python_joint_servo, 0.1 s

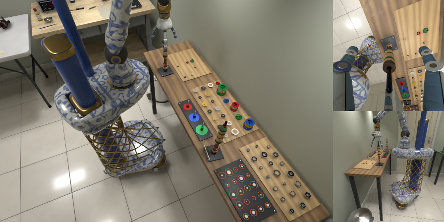R joints 32 14 47 123 -13 49 87, 407 65 1029, -1 0 -100, 43 -90 -1, 142, tips 0 -82 147, 71 41 147, -71 40 147. Torso joints 588. Base. Camera -251 -774 1760, 37 46 -81, 77 -63 -1
arm.servo_j([0.555, 0.239, 0.814, 2.145, -0.221, 0.854, 1.514])
arm.gripper.move(0.142)
arm.move_thumb(0.000, -0.082, 0.147)
arm.move_index(0.071, 0.041, 0.147)
arm.move_middle(-0.071, 0.040, 0.147)
torso.move(0.588)
base.move(0.000, 0.000, 0.000)

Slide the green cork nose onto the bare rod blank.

arm.servo_j([0.560, 0.230, 0.818, 2.140, -0.211, 0.865, 1.505])
arm.gripper.move(0.140)
arm.move_thumb(0.000, -0.074, 0.147)
arm.move_index(0.067, 0.038, 0.147)
arm.move_middle(-0.067, 0.038, 0.147)
